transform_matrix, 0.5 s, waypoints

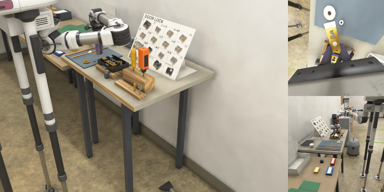R 568 97 975, -1 0 -100, 85 53 0, 27. Base. Camera -283 -1424 1691, 53 68 -51, 79 -62 0
matrix: -0.529 0.849 -0.006 0.568 0.849 0.529 0.002 0.097 0.004 -0.004 -1.000 0.975; gripper: 0.027
base: 0.000 0.000 0.000

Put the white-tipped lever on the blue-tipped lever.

matrix: -0.040 0.999 -0.006 0.585 0.999 0.040 -0.001 -0.017 -0.001 -0.007 -1.000 0.980; gripper: 0.000
